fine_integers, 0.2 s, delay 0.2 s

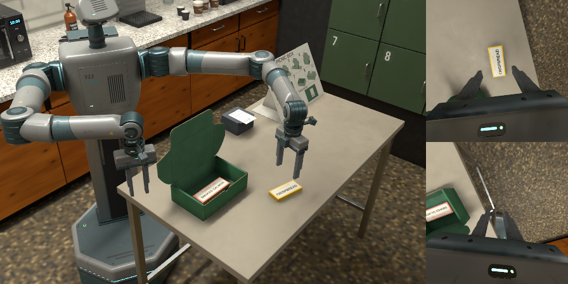R 615 18 186, 0 0 -100, -2 -100 0, 39. L 614 592 124, 0 0 -100, 97 23 0, 86. Base. Camera 1730 -140 1155, -77 29 -57, 35 94 1
61453,1779,18647,31382,-320,29,3878,61370,59229,12376,19505,24626,14,8588,0,0,0

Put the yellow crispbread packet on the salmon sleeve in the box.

61448,1775,18638,31383,-319,26,3878,61420,59429,7622,19503,24632,18,8288,0,-5,-2
